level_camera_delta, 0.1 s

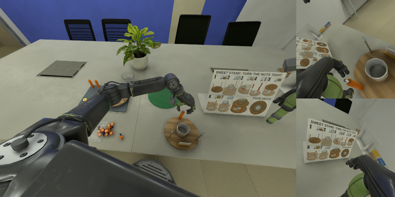R 437 289 185, -1 100 0, 77 1 64, 96, tips 15 -12 123, 21 106 124, 4 106 125, -13 107 122, -28 104 102. L 212 504 322, 3 100 -1, -97 3 23, 36, tips 15 -21 124, 24 -73 125, 7 -72 125, -10 -40 64, -22 -39 59. Base. Head 20 50. Camera 623, 0 77 64, 100 0 0

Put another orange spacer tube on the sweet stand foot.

R500500500t500500500 L495475503500498500501t500500500i500499500m500500500r500500502l500500500 B500500500
